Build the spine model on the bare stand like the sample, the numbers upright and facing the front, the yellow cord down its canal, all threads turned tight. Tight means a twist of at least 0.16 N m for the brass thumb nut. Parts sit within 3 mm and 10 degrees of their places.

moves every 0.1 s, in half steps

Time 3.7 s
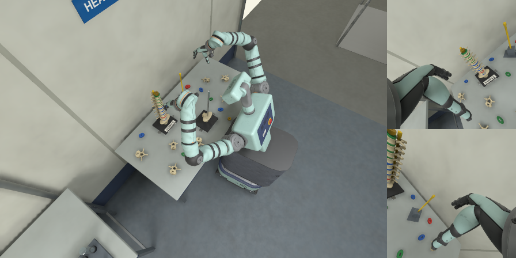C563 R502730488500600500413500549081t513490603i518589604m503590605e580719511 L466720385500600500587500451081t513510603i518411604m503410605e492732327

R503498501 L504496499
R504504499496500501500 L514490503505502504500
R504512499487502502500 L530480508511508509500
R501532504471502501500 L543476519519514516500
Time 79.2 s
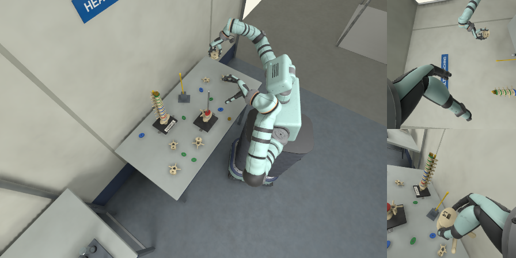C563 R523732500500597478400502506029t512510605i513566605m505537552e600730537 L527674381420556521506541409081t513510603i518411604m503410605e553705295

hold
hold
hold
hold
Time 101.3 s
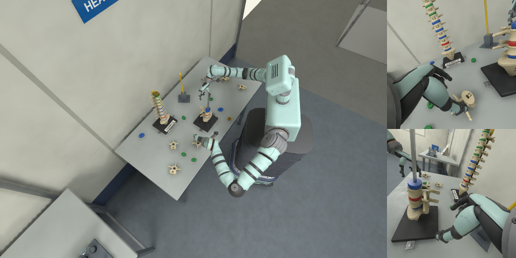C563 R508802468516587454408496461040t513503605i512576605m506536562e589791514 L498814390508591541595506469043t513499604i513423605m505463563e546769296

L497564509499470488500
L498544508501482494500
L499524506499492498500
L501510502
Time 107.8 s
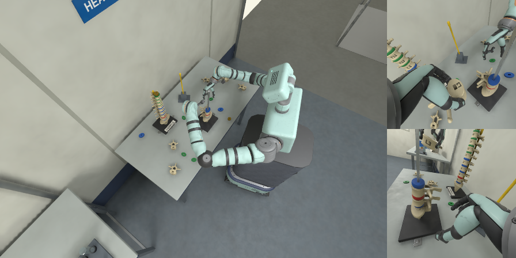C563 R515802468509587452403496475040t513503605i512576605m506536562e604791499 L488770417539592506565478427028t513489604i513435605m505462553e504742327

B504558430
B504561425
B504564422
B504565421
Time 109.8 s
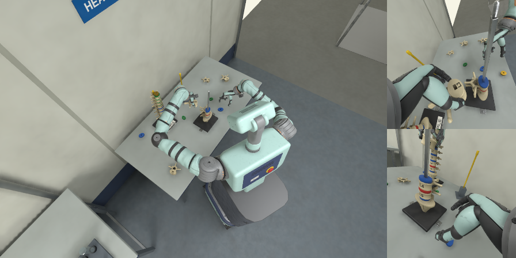C563 R543802455475587458411496545040t513503605i512576605m505536562e631791423 L489770434533592479501478402028t513489604i513435605m505462553e444742354

L499484503502504499500
L502468513503508498500
L505450521506514498500
L507438524508518497500
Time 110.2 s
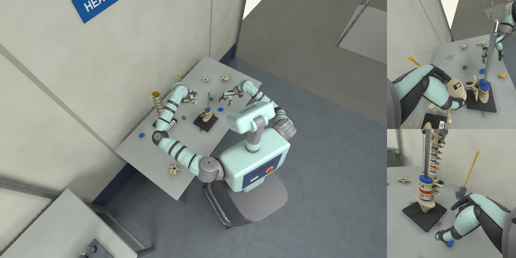C563 R543802455475587458411496545040t513503605i512576605m506536562e631791423 L489764437533592480495480402028t513489604i513435605m505462553e446740357

L515422526508524494500
L525408522512530492500
L536406514513536491500
L545410505513538491500
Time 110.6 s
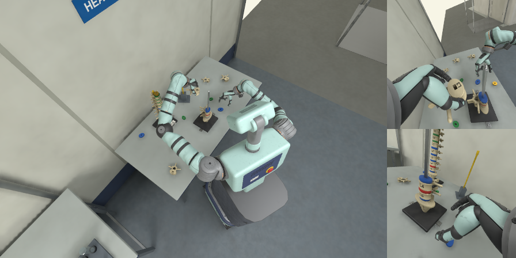C563 R543802455475587458411496545040t513503605i512576605m505536562e631791423 L495746442534592479472489405028t513489604i513435605m505462553e453733365

L554420494512536489500
L561434482511534488500
L558458475509530489500
L547480473506524491500
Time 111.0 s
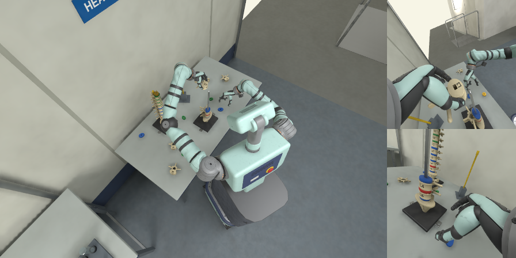C563 R543802455475587458411496545040t513503605i512576605m506536562e631791423 L507733440535591478448499415028t513489604i513435605m505462553e459729370

L531498478503516493500
L517510486
hold
L501500494
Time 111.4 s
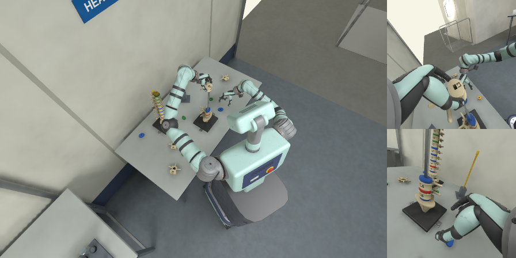C563 R543802455475587458411496545040t513503605i512576605m505536562e631791423 L512734437536590476442502419028t513489604i513435605m505462553e458731370

L499498496500502500500
hold
hold
hold
L502500499501498502500
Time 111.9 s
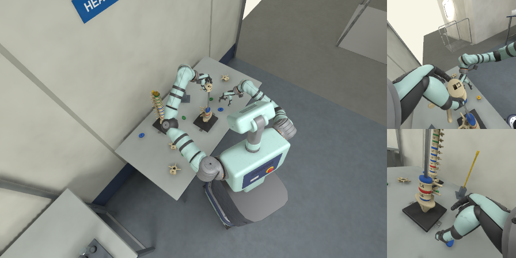C563 R543802455475587458411496545040t513503605i512576605m506536562e631791423 L512734437536590476441502419028t513489604i513435605m505462553e459732370

L502504499501498504500
L502506499
L501508497
L499508496
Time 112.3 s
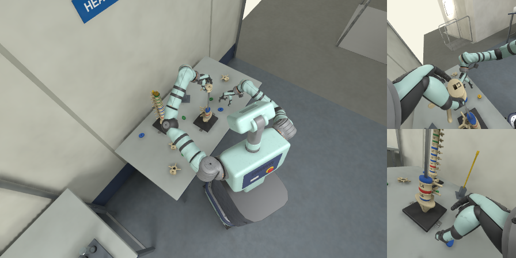C563 R543802455475587458411496545040t513503605i512576605m506536562e631791423 L512736437534591476442501419028t513489604i513435605m505462553e459732370

L498508497
L499508498
L501508497
L502508496
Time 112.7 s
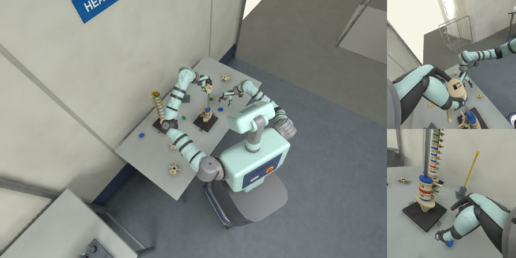C563 R543802455475587458411496545040t513503605i512576605m505536562e631791423 L512739437534591476442501419028t513489604i513435605m505462553e458734370

L499508496
L498508497
L499508498
L501508497
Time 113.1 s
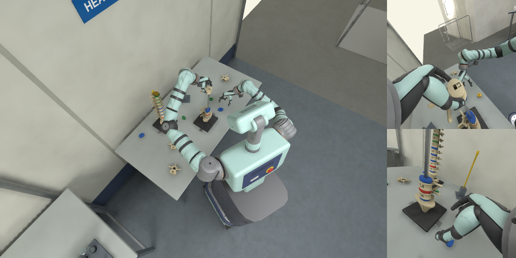C563 R543802455475587458411496545040t513503605i512576605m506536562e631791423 L512741437534591476442501419028t513489604i513435605m505462553e458736370

hold
hold
hold
hold
L499524496
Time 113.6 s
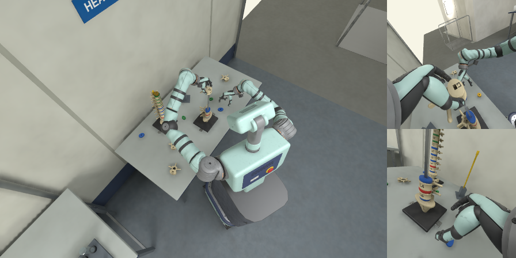C563 R543802455475587458411496545040t513503605i512576605m506536562e631791423 L512742437534591476442501419028t513489604i513435605m505462553e457736370

L501552497
L499574498
L498588497
L499596496
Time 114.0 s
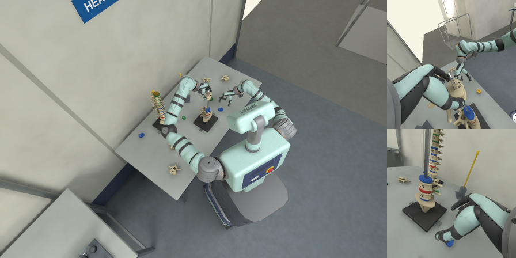C563 R543802455475587458411496545040t513503605i512576605m505536562e631791423 L512758437534591476442501419028t513489604i513435605m505462553e456747368

L501598497
L501598497
L501594497
L501578497
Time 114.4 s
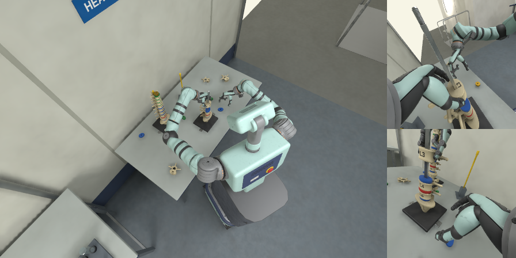C563 R543802455475587458411496545040t513503605i512576605m506536562e631791423 L512780437535591476442501419028t513489604i513435605m505462553e456761364

L501560497
L499540496
L499522496
L501508497
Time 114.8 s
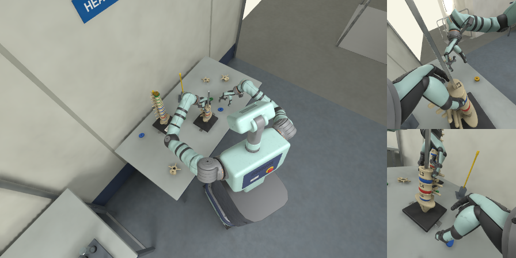C563 R543802455475587458411496545040t513503605i512576605m505536562e631791423 L512790437534591476442501419028t513489604i513435605m505462553e457767363

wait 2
Lt500491499i500509499
Lt500501500i500501500
Li500499500
Lt500501500i500498500
Lt500501500i500498500
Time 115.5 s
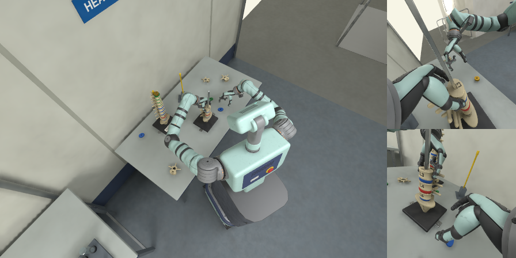C563 R543802455475587458411496545040t513503605i512576605m506536562e631791423 L512790437534591476442501419031t513491604i513433605m505462553e457767363

Lt500502500i500497500
Lt500508500i500492500m500501503
Lt500509500i500490500m500500505
Lt500507500m500500505
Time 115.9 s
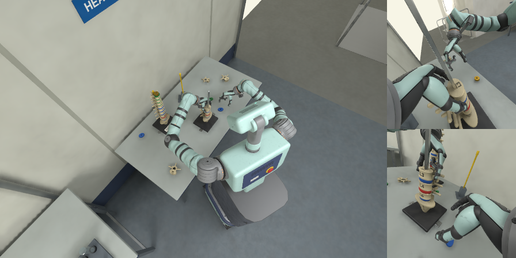C563 R543802455475587458411496545040t513503605i512576605m506536562e631791423 L512790437534591476442501419040t513497604i513426606m505463555e457767363

Lt500503500m500500505
Lm500501504
Lm500501504
hold
hold
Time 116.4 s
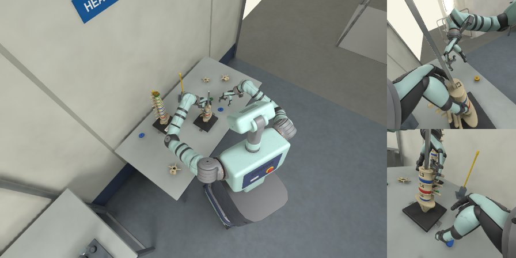C563 R543802455475587458411496545040t513503605i512576605m506536562e631791423 L512790437534591476442501419045t513500604i513422605m505464562e457767363

L497488499
L494472502
L484454499501496497500
L469438494499486496500
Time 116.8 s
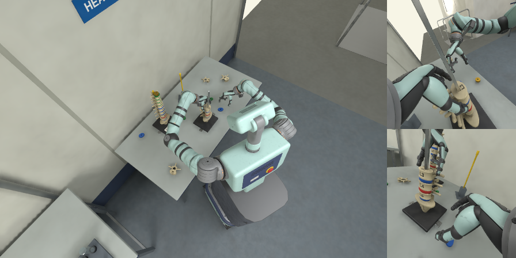C563 R543802455475587458411496545040t513503605i512576605m506536562e631791423 L510785438535591477443501418045t513500604i513422605m505464562e456764363

L451442483500472493500
L436464467499458488500
L427488458498448487500e446516416
L425506455498446487500e452522407
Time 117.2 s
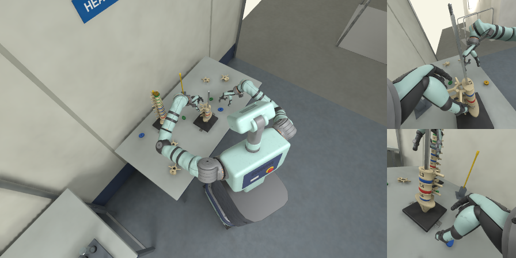C563 R543802455475587458411496545040t513503605i512576605m505536562e631791423 L498777433547587489470504405045t513500604i513422605m505464562e445763350

L426516456501446487500e458520405
L427524458502444489500e466518405
L428528460502444492500e475514408
L429530461502446492500
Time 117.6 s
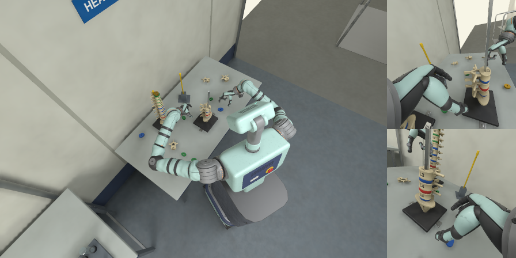C563 R543802455475587458411496545040t513503605i512576605m506536562e631792423 L482783424555583512512506401045t513500604i513422605m505464562e437766328

L429532461503444493500
L428534462503444493500
L427536465504444495500
L425538469502444496500
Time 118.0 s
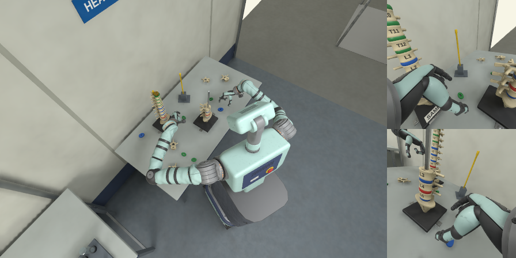C563 R543802455475587458411496545040t513503605i512576605m506536562e631791423 L467789418550580533548506412045t513500604i513422605m505464562e436769310

L423538470502444499500e518540456
L425538472502442499500
L423540473502442499500
L422542476502442499500
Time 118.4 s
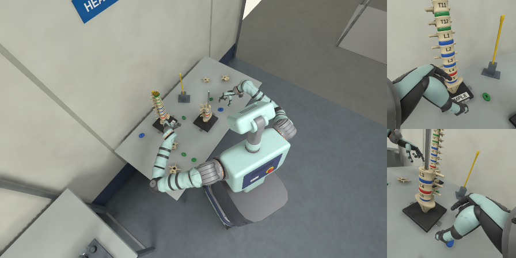C563 R543802455475587458411496545040t513503605i512576605m506536562e631791423 L448799411531578555583506444045t513500604i513422605m505464562e440777301

L422542479500442500500
L421542481497442499500
L420542483497440499500
L418544484497440499500e526542533
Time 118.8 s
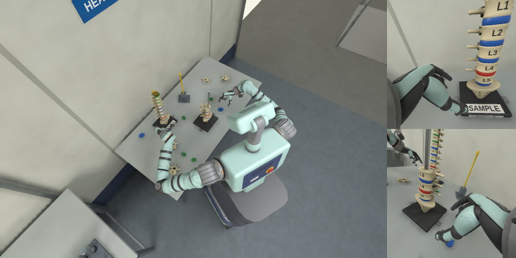C563 R543802455475587458411496545040t513503605i512576605m506536562e631791423 L431807408509578562598505479045t513500604i513422605m505464562e446787302

L417542489496442498500
L415542493496442498500
L416544495496442498500
L417544496495446496500e518514575
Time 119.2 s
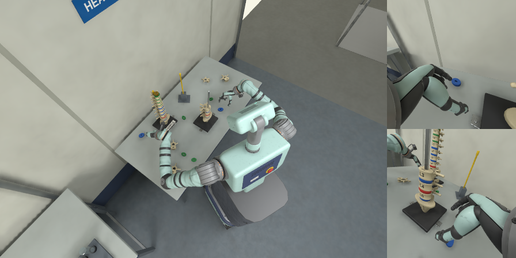C563 R543802455475587458411496545040t513503605i512576605m506536562e631791423 L409818405481579558596503528045t513500604i513422605m505464562e451794312

L425540501497452495500e511500575
L436534503497460495500
L452526504495470496500
L467520506496482498500
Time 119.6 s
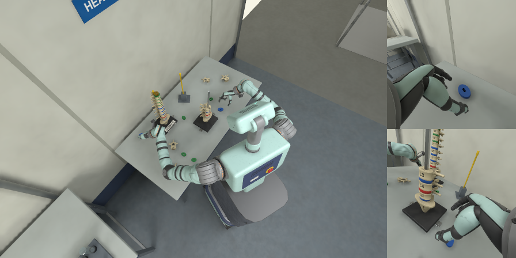C563 R543802455475587458411496545040t513503605i512576605m506536562e631791423 L395826404468581550585500553045t513500604i513422605m505464562e453794326

L485514506499490498500
L497504502
hold
hold
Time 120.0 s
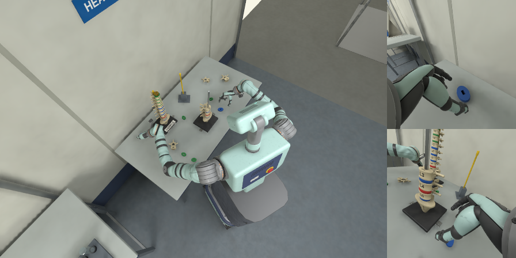C563 R543802455475587458411496545040t513503605i512576605m506536562e631791423 L391828405466582547581500559045t513500604i513422605m505464562e453793329

hold
hold
L503496501
hold
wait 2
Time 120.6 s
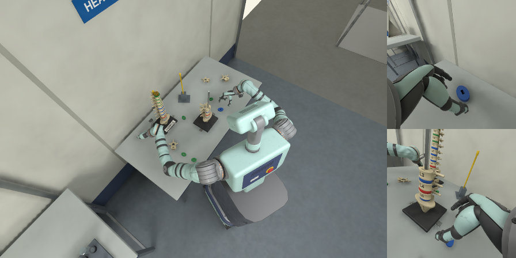C563 R543802455475587458411496545040t513503605i512576605m506536562e631791423 L391828406466582547581500559045t513500604i513422605m505464562e453793329

L494512502499500498500t500495500i500505500
L487526506
L484532509t500495500
L484532509t500495500i500505500
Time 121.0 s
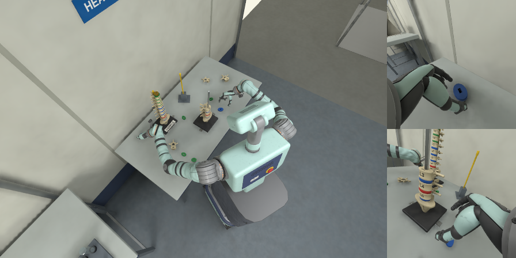C563 R543802455475587458411496545040t513503605i512576605m506536562e631791423 L389833407467582546581500559039t513496604i513426605m505464562e454792333

L487524506i500505500
L493512505t500496500i500505500
Lt500496500i500505500
Li500505500
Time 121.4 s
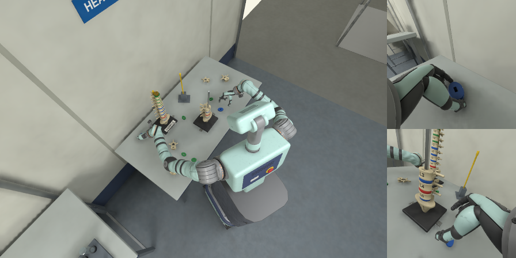C563 R543802455475587458411496545040t513503605i512576605m506536562e631791423 L387837408467582546581500559032t513492604i513431605m505464562e454790336

L502500499t499496500
Lt499495500i499505500
hold
Lt499498500i500503500
Lt500492499i501509498m500500498
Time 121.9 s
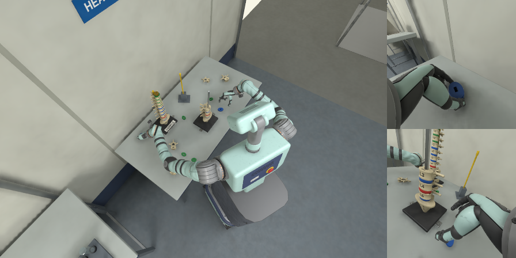C563 R543802455475587458411496545040t513503605i512576605m506536562e631791423 L387837408466582546581500558028t513489605i513434606m505464562e454790336

Lt500486498i501515497m500500497
Lt500483498i501517497
Lt500482497m500500497
L501498497i502516497m500500497
L502486496
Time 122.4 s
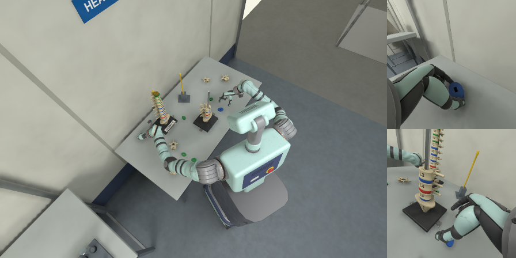C563 R543802455475587458411496545040t513503605i512576605m505536562e631791423 L387837408467582546581500558026t514488604i513436605m505463558e454791336

L504472495502504499500i502517497m500500497
L516452489506514498500t501488498i501512498e482502456
L533438477508524497500t500492499i500508499m500500498e478504425
L551422472510538493500t501491499i501510498m500500498e474500403
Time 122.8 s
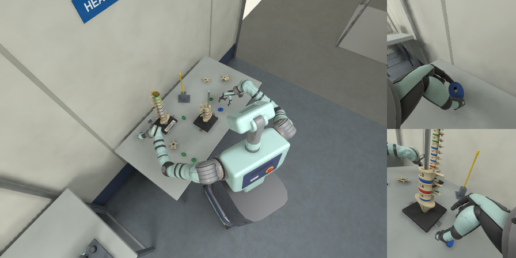C563 R543802455475587458411496545040t513503605i512576605m505536562e631791423 L389831407471581551585498553026t513488604i513435605m505463556e451792326

L566412472512550492500t501488499i501511498e472486396
L576408476510556493500t501487499i501513498m500499498
L580408481509558492500t501485498i501514498
L580412489506560491500t501483497i501516497
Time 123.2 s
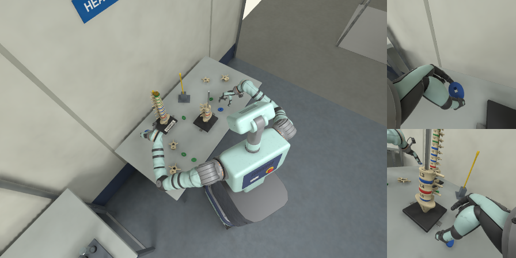C563 R543802455475587458411496545040t513503605i512576605m506536562e631791423 L407810402500577563599490513027t513488605i513436605m505463553e445787305

L583412496504560492500t502482497i502517497
L583412501503560493500
L584412505503560493500
L587410510502560496500
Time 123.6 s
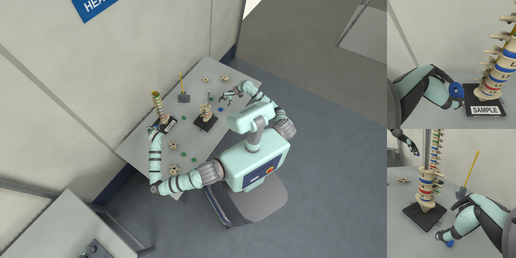C563 R543802455475587458411496545040t513503605i512576605m506536562e631791423 L425792402531575558594486469026t513488604i513436606m505462553e440775297

L588410515502560496500
L589412519501560497500
L588414522502558499500
L588414525502558499500
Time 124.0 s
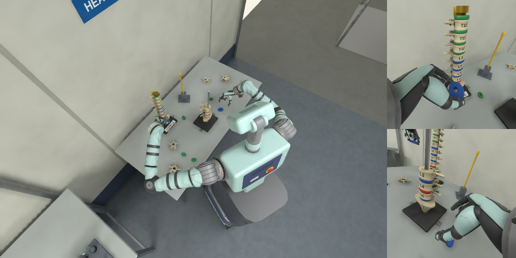C563 R543802455475587458411496545040t513503605i512576605m506536562e631791423 L445774406553575540572485432026t513488604i513436606m505462553e435765302

L588416529500558500500
L590416532501558502500e495474591
L593416536504558502500e503476603
L592420538505558504500e510472610
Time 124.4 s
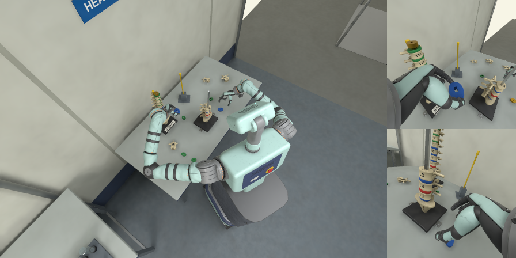C563 R543802455475587458411496545040t513503605i512576605m506536562e631791423 L465756412564576515537487408026t513488604i513436606m505462553e434758320

L593422540505556504500e518468614
L594424542505556504500e530464618
L594428544507556503500
L596432548509556503500t502486498i501515497
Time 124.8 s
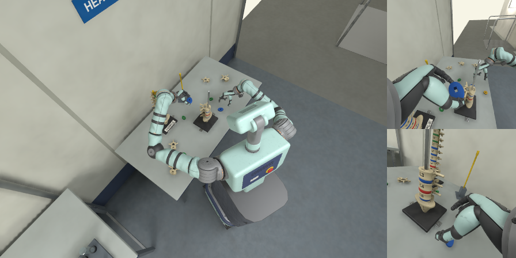C563 R543802455475587458411496545040t513503605i512576605m505536562e631791423 L485741421562578490496490401026t513488604i513436606m505462553e440749345

L597438549511554502500t502484497i501516496
L594450552511552502500t501483497i501517496
L590466552511548502500
L574492544511540502500
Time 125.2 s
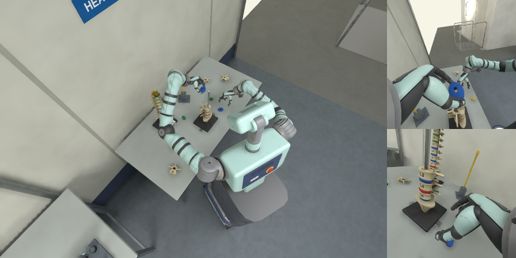C563 R543802455475587458411496545040t513503605i512576605m505536562e631791423 L505730432553580472456497410026t514488604i512436605m505462553e455739368

L553516531510530500500e561510550
L529526517506516498500
L511526505
L501514497503500501500t500488498i501511498
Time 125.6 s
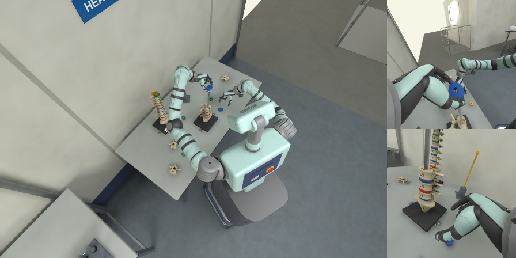C563 R543802455475587458411496545040t513503605i512576605m505536562e631791423 L513735438548582468444501417026t514488604i512436605m505462553e464742374

Lt500492499i501507499
hold
hold
L499498498
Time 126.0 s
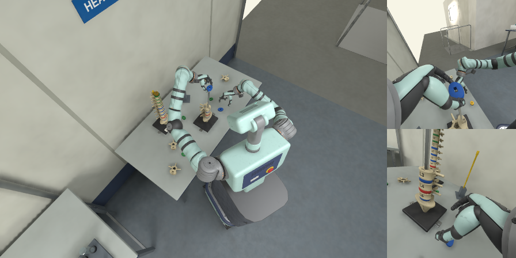C563 R543802455475587458411496545040t513503605i512576605m506536562e631791423 L513736437548582469444501417027t513488604i512435605m505462553e463743374

hold
L498500497
L497504495502500499500
L497506495502502499500
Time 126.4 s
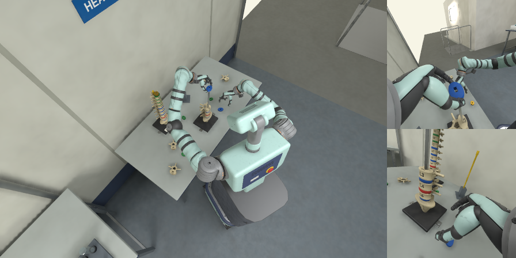C563 R543802455475587458411496545040t513503605i512576605m505536562e631791423 L512737437548582469444502417027t513488604i512435605m505462553e463743374

L498508494
L499508496
L501508497
L501508497
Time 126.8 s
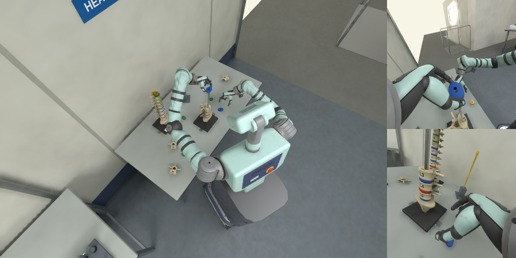C563 R543802455475587458411496545040t513503605i512576605m506536562e631791423 L512739437548582469443502418027t513488604i512435605m505462553e463745374

L499508496
L499508496
L499508496
L501508497
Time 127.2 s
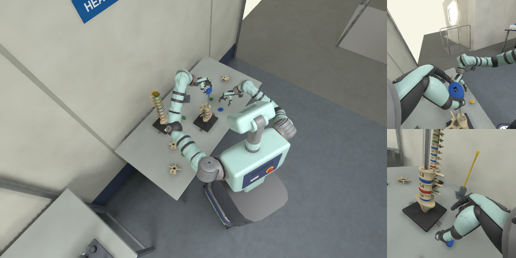C563 R543802455475587458411496545040t513503605i512576605m505536562e631791423 L512742437548582469443502418027t513488604i512435605m505462553e462747373

L499508498
L501510497
L499508496
Lt499492499m500500501
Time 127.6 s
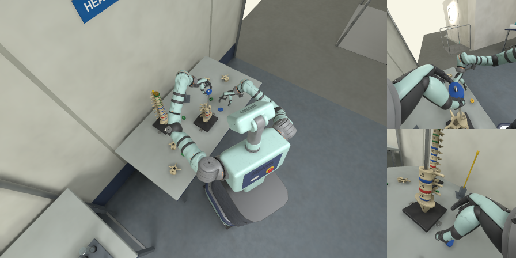C563 R543802455475587458411496545040t513503605i512576605m506536562e631791423 L512744437548582469443502418027t513488604i512435605m505462553e462749373

hold
hold
hold
hold
